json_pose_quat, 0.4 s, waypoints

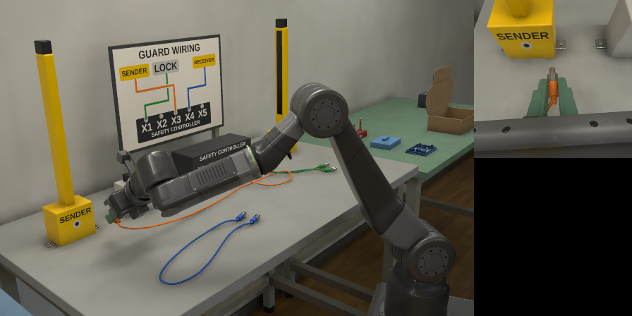R 745 249 72, 73 -17 -67, -22 -97 0, 13. Base. Camera 4 1111 569, 41 -86 -31, -91 -42 -3
{"arm": {"position": [0.745, 0.249, 0.072], "rotation": [0.047, 0.907, -0.102, 0.406], "gripper": 0.013}, "base": [0.000, 0.000, 0.000]}

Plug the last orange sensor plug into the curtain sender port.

{"arm": {"position": [0.777, 0.295, 0.052], "rotation": [0.060, 0.902, -0.137, 0.406], "gripper": 0.000}}
